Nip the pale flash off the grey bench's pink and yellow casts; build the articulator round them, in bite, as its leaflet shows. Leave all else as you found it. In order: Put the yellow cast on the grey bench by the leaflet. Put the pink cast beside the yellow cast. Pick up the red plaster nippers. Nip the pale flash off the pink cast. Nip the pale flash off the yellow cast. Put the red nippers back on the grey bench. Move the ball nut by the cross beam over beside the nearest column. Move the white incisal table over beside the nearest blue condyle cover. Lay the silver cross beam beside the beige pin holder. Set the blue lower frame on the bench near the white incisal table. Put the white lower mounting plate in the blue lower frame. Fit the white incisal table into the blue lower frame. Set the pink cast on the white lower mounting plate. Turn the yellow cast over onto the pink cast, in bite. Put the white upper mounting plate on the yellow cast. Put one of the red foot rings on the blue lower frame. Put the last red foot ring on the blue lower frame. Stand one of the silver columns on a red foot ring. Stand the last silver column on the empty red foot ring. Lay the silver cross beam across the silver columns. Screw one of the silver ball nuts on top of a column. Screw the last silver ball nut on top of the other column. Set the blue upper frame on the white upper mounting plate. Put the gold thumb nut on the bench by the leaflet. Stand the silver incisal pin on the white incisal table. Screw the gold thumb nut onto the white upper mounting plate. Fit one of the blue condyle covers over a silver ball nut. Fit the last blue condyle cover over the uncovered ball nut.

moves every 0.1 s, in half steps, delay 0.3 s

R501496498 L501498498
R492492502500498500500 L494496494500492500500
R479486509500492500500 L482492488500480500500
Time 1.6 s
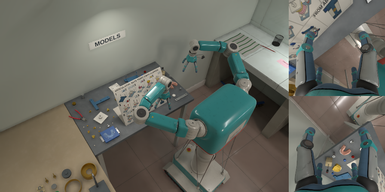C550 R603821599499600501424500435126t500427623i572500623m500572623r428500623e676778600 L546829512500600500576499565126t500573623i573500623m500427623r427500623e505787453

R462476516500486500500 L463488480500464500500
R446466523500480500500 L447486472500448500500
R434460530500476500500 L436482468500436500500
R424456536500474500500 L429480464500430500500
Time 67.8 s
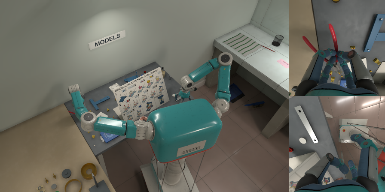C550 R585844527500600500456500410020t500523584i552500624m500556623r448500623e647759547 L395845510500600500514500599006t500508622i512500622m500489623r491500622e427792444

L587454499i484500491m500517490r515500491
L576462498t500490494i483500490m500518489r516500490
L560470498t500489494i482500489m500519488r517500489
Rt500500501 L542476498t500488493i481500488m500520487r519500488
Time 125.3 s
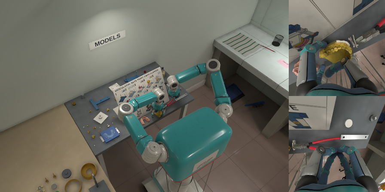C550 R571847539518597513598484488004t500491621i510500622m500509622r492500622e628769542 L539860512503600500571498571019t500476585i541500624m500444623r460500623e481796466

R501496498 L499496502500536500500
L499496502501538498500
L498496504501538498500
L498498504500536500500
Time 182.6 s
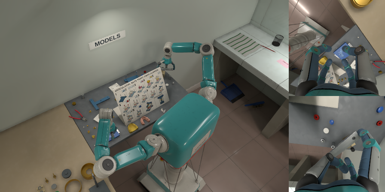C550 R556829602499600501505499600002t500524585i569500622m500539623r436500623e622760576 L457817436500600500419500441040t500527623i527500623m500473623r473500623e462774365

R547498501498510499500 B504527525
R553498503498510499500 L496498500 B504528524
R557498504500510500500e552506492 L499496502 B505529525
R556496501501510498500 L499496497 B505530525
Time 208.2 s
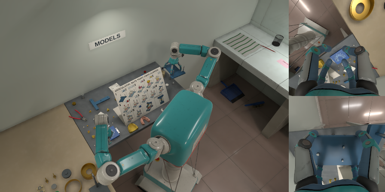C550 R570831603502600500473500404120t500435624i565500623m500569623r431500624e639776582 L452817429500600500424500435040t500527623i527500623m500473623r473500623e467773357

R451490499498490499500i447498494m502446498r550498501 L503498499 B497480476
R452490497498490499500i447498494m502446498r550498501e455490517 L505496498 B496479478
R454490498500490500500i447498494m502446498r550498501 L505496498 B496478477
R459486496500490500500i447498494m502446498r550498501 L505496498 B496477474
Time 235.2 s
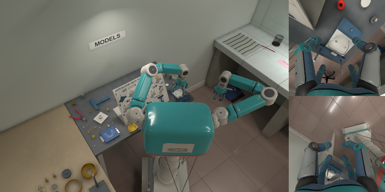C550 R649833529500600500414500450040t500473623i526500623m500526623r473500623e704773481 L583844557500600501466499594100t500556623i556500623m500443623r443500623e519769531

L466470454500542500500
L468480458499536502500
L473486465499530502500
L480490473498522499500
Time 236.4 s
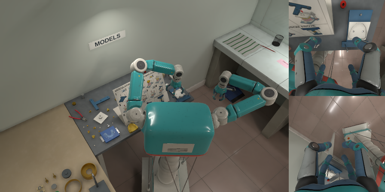C550 R649833529500600500414500450040t500473623i526500623m500526623r473500623e704773481 L570832541500600500523500597100t500557623i556500623m500443623r443500623e501757529

B497500509
L499498497 B494500521
B491500533
R499496497 L497496496 B488501544
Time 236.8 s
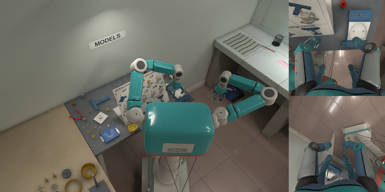C550 R649833529500600500414500449040t500473623i526500623m500526623r473500623e704773480 L570832541500600500523500597100t500557623i556500623m500443623r443500623e501757529

R498498499 B485502553
B482503563
R499498502 L498498499500498500500 B480504573
B479505583
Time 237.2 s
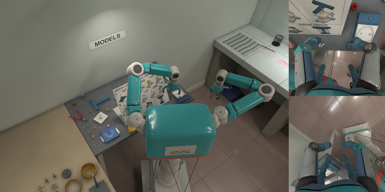C550 R642833532500600501419500441040t500473623i526500623m500526623r473500623e702773488 L562832536500600500513500599100t500557623i556500623m500443623r443500623e496757520

B478506594
R497498501 B476507602
B475509606
B476511604
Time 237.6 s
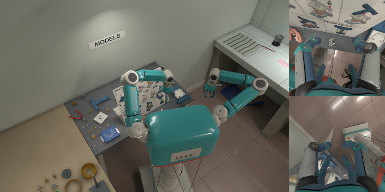C550 R630833536500600501429500429040t500473623i526500623m500526623r473500623e696773501 L550832527500600500496500600100t500557623i556500623m500443623r443500623e487757501

B476513601
L497500501 B477514598
R501498498 B478517591
L500498500 B480519582
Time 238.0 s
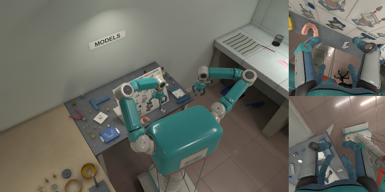C550 R611833540500600501447500415040t500473623i526500623m500526623r473500623e683773521 L535832513500600500474500597100t500557623i556500623m500443623r443500623e480757474

B483521574
B487522564
B491524553
R500498500 B495525538
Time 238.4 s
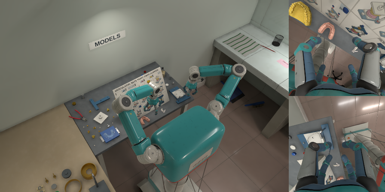C550 R596833540500600501463500407040t500473623i526500623m500526623r473500623e670773534 L526832500500600500457500590100t500557623i556500623m500443623r443500623e479757451

R502498501 L502498501
R504498500
hold
L504496497
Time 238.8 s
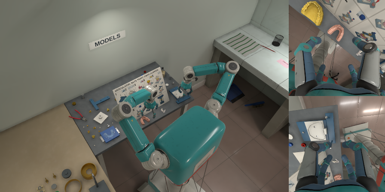C550 R587833540500600500472500404040t500473623i526500623m500526623r473500623e660773542 L521832494500600500449500586100t500557623i556500623m500443623r443500623e479757438

L500498500500502500500
hold
hold
L504496497
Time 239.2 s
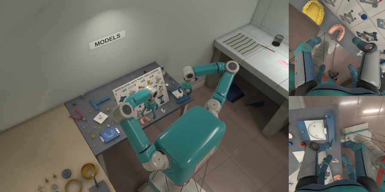C550 R587833539500600501472500404040t500473623i526500623m500526623r473500623e660773542 L522832493500600500448500586100t500557623i556500623m500443623r443500623e480757437

hold
L500498500t500498500i499500500m500502500r501500500 B500500500
R495500509 L490498493t500488500i490500500m500510500r509500500
R489504517500502500500 L479496480t500487500i488500500m500513500r512500500
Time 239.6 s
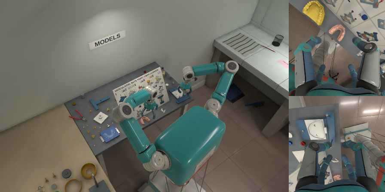C550 R587833539500600501473500404040t500473623i526500623m500526623r473500623e659773542 L521832492500600500448500586100t500557623i556500623m500443623r443500623e480757436

R479512539500506500500 L461500475i488500500m500513500r512500500
R472518556500508500500 L444502470i488500500m500512500r512500500
R466518563500508500500 L432498454500498500500t500498500i495500500m500505500r505500500
R456522574500508500500 L419498443500496500500t500497500i495500500m500505500r505500500
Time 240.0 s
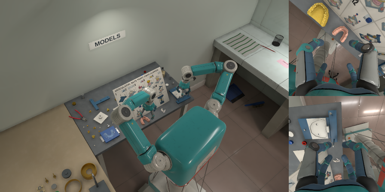C550 R584834542500600500473500404040t500473623i526500623m500526623r473500623e657773544 L518832489500600500448500585079t500545623i548500623m500453623r452500623e479757433

R446526582500508500500 L410500443500494500500t500496500i497500500r503500500
R444526583502508501500e434514526 L411502445500494500500t500495500r503500500
R447524581502508501500e434512521 L413500442499496502500t500495499i492500499m500507499r508500499
R450522580502508501500 L414498440499496502500t500499500i499500500m500501500r501500500
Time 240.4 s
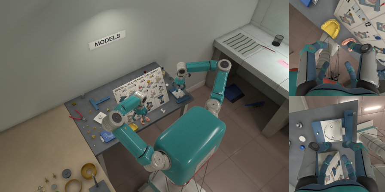C550 R576839558500600500466500406040t500473623i526500623m500526623r473500623e649776548 L502833480500600500447500585068t500542623i540500623m500461623r460500623e468757422

R456522574500508500500 L421500448500496500500t500499500m500499500
R460520565500506500500 L432502457498496499500t500500501e480506439
R470514552502504501500 L446498464
R480510537502504501500 L462496473
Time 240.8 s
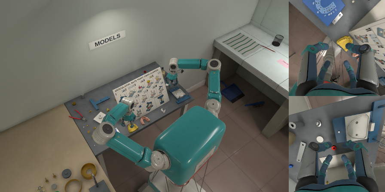C550 R565845576500600500460500408040t500473623i526500623m500526623r473500623e635779553 L483833469500600501444499583059t500538623i535500623m500465623r464500623e458759405

R486504522502504501500 L476498480
R491502513 L485498490
L494496494
R502498501 L499496497500498500500
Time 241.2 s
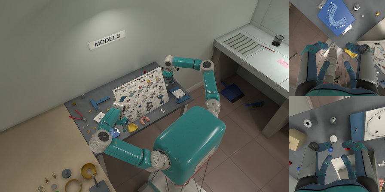C550 R558849586500600500457500410040t500473623i526500623m500526623r473500623e624784555 L472834462500600500443500582061t500537624i537500623m500463623r462500623e454761394

hold
hold
hold
hold
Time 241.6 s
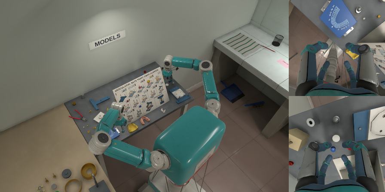C550 R557849587500600500457500410040t500473623i526500623m500526623r473500623e622785556 L470833461500600500442500582061t500537624i537500623m500463623r462500623e454761392

hold
hold
R503496499
hold
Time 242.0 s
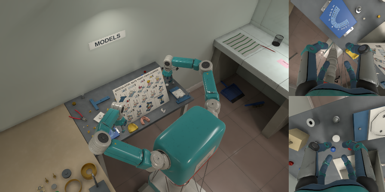C550 R557849587500600500457500410040t500473623i526500623m500526623r473500623e622785556 L470834461500600500442500582061t500537624i537500623m500463623r462500623e454761392

hold
R503498499
R505508503
R509520505
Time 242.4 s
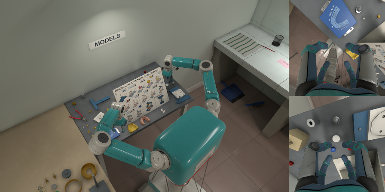C550 R557849588500600500457500410040t500473623i526500623m500526623r473500623e622785556 L470834461500600500442500582061t500537624i537500623m500463623r462500623e454761392

R512528504
R512532504
R510536503
R505536503e497510501
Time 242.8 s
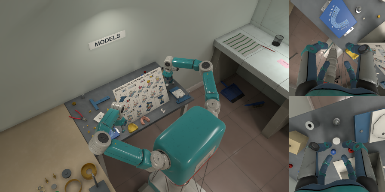C550 R559853588500600500457500410040t500473623i526500623m500526623r473500623e622786556 L470834461500600500442500582061t500537624i537500623m500463623r462500623e454761392

R504532500
R503522499
R503516499
R501508498
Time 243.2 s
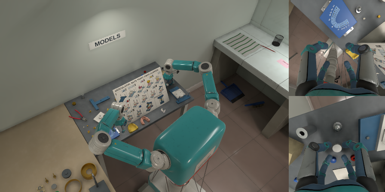C550 R560861589500600500457500410040t500473623i526500623m500526623r473500623e623789556 L470834461500600500442500581061t500537624i537500623m500463623r462500623e454761392

R501506498
Rr499500500 L502498501
hold
hold
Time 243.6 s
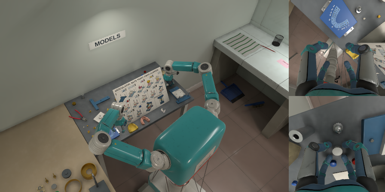C550 R560864589500600500457500410039t500473623i526500623m500526623r474500623e622791557 L470833461500600500442500581061t500537624i537500623m500463623r462500623e454761392

Rt500504500i496500500m500496500r503500500
Rt500505500i495500500m500495500r504500500
Rt500505500
Rt500505500i495500500m500495500r504500500
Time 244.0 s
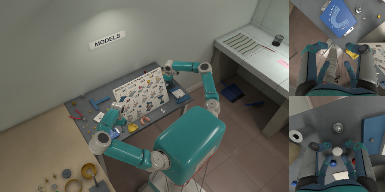C550 R560864589500600500457500410039t500473623i527500623m500526623r474500623e622791557 L470834461500600500442500581061t500537624i537500623m500463623r462500623e454761392

Rt500505500i495500500m500495500r504500500
Rt500505500i495500500m500495500r504500500
Rt500505500i495500500m500495500r504500500
Rt500505500i495500500m500495500r504500500
